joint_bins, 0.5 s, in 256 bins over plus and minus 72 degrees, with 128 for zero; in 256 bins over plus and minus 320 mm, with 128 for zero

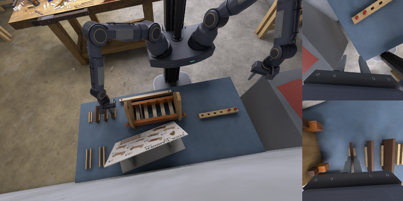R joints 50 44 0 86 -10 28 -44, 404 -558 53, 17 0 -99, 0 -100 0, 7. L joints 24 25 5 105 -29 47 -35, 421 357 192, 0 0 -100, -58 -82 0, 38. Torso joints 589. Base. Camera 794 -241 947, -43 -3 -90, 15 98 -10

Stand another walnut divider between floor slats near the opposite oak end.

130 93 129 158 129 133 125 0 128 128 128 128 128 128 128 88 128 128 128 128
